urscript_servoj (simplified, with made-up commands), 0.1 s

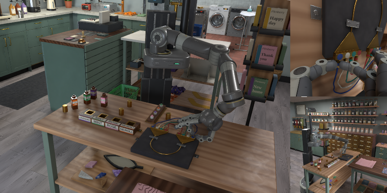R joints -56 95 -77 67 27 102 76, 630 126 35, -21 -49 -85, -35 -77 53, 3, tips 0 -15 159, 30 95 176, 0 11 160, -30 97 176. Torso joints 858. Base. Camera 1697 -201 746, -90 6 -42, 5 100 5
servoj([-0.9790, 1.6584, -1.3509, 1.1722, 0.4649, 1.7839, 1.3250])
rq_move(250)
set_thumb([0.000, -0.015, 0.159])
set_index([0.030, 0.095, 0.176])
set_middle([0.000, 0.011, 0.160])
set_ring([-0.030, 0.097, 0.176])
set_torso([0.858])
set_base([0.000, 0.000, 0.0000])

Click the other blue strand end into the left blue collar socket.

servoj([-0.9599, 1.6610, -1.3511, 1.1506, 0.4624, 1.7844, 1.3261])
rq_move(255)
set_thumb([0.000, 0.002, 0.147])
set_index([0.030, 0.096, 0.176])
set_middle([0.000, -0.015, 0.142])
set_base([0.000, 0.000, -0.0005])
